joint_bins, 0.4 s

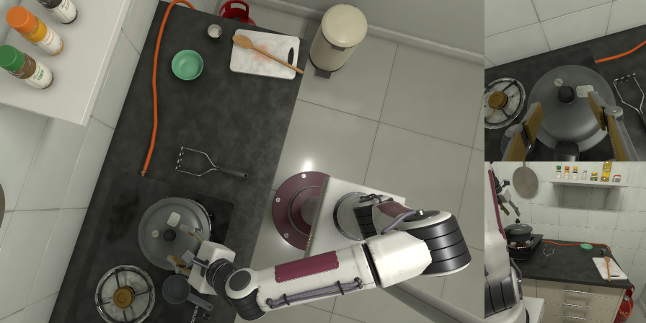R joints -34 5 101 146 -46 56, 537 211 1181, 65 -5 -76, -7 -100 0, 70. Camera 414 62 2031, 4 -12 -99, -96 -28 0

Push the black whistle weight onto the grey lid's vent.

125 123 129 128 123 129 124
